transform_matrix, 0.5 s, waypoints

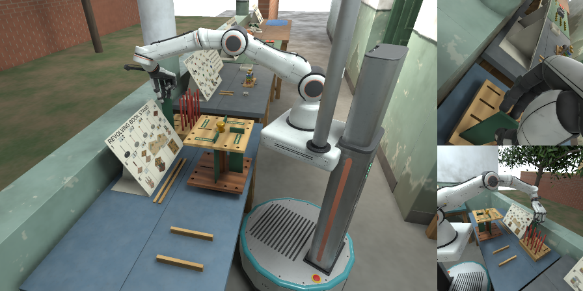R 768 208 241, -7 -3 -100, 42 -91 0, 25, tips 22 43 177, 33 89 178, 9 89 178, -14 57 94, -30 56 84. Base. Camera -312 1052 816, 54 -64 -55, -77 -63 -1
matrix: 0.905 0.419 -0.066 0.768 0.418 -0.908 -0.034 0.208 -0.074 0.003 -0.997 0.241; gripper: 0.025; thumb: 0.022 0.043 0.177; index: 0.033 0.089 0.178; middle: 0.009 0.089 0.178; ring: -0.014 0.057 0.094; little: -0.030 0.056 0.084
base: 0.000 0.000 0.000

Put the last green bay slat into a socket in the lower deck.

matrix: 0.905 0.419 -0.066 0.772 0.418 -0.908 -0.034 0.199 -0.074 0.003 -0.997 0.243; thumb: 0.021 0.043 0.177; little: -0.030 0.056 0.085
